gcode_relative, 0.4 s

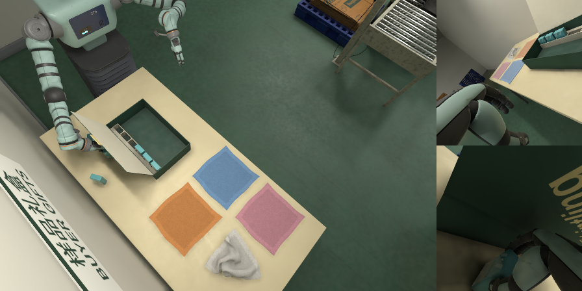R 623 -324 68, 5 8 -99, 53 84 10, 47, tips 13 9 104, 18 68 105, 3 69 105. L 496 243 202, 17 -4 -99, -95 25 -17, 43, tips 13 -11 104, 18 -67 105, 3 -67 105. Base. Camera 1297 -317 1257, -25 33 -91, 68 73 7

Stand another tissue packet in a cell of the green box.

T1 G91 G1 X-6.5 Y-8.5 Z22.9 A0.0 B-1.1 C-1.7 S31.9
T2 G91 G1 X0.0 Y0.0 Z0.0 A0.0 B0.0 C0.0 S43.4
